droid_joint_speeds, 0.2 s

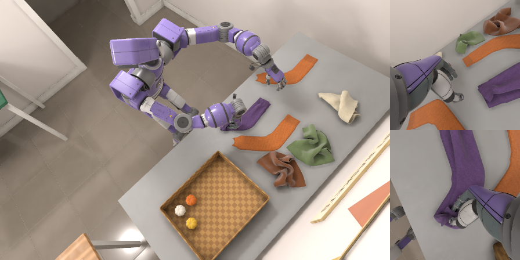R joints 100 4 -77 58 72 -99 29, 498 7 27, -68 -30 -67, 62 26 -74, 14, tips 15 31 124, 21 62 126, 4 58 124, -13 63 122. L joints 99 49 -60 81 62 -66 19, 656 278 136, 0 1 -100, -99 16 0, 47, tips 15 -16 124, 21 -78 125, 4 -78 125, -13 -78 122. Torso joints 386. Base. Camera 885 -509 1311, -37 27 -89, 84 52 -19

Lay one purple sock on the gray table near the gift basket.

[0.01, -0.02, 0.00, -0.03, 0.00, -0.01, -0.01, 0.70, 0.000, -0.021, -0.001, -0.001, 0.032, -0.003, 0.003, 0.039, 0.000, 0.000, 0.027, 0.000, 0.00, 0.00, 0.00, -0.01, 0.00, 0.00, -0.01, 0.51, 0.000, 0.000, 0.000, 0.000, 0.000, 0.000, 0.000, 0.000, 0.000, 0.000, 0.000, 0.000, 0.000, 0.000, 0.000, 0.00]
